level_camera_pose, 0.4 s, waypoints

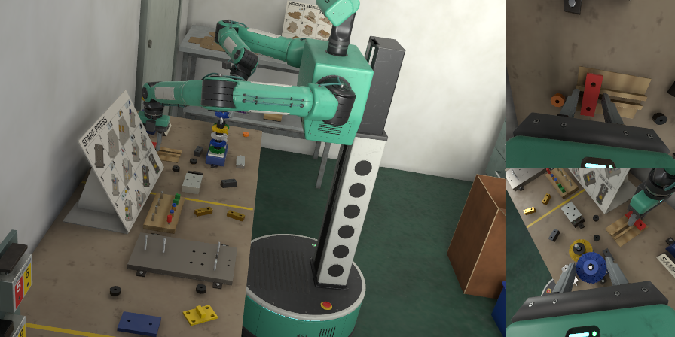R 13 793 1960, -27 82 -50, -87 1 48, 58. L -230 945 1907, 0 100 0, 100 0 -6, 44. Base. Camera 1771, 7 46 89, 99 -15 0
R503698740473582450413501548058 L442736727500600500600500494044 B500500500

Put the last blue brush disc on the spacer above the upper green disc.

R503704740472582450413500549048
